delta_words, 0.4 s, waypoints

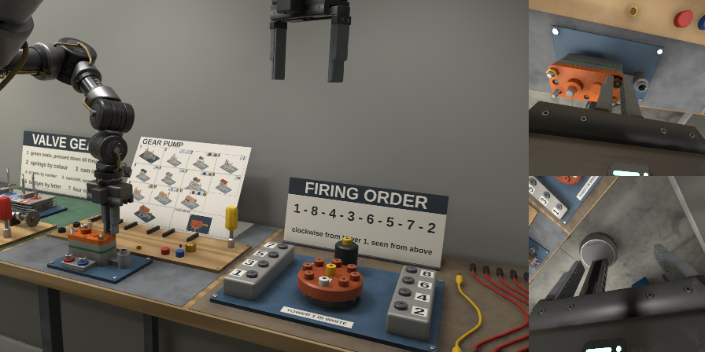R 58 -2 681, 0 100 0, 61 0 -79, 110. L -376 398 1123, 0 100 0, 90 0 -44, 12. Camera 484, 1 22 98, 100 -3 0

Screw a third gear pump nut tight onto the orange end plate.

R right 1 L right 1 up 10 near 1 ccw 22 open 5
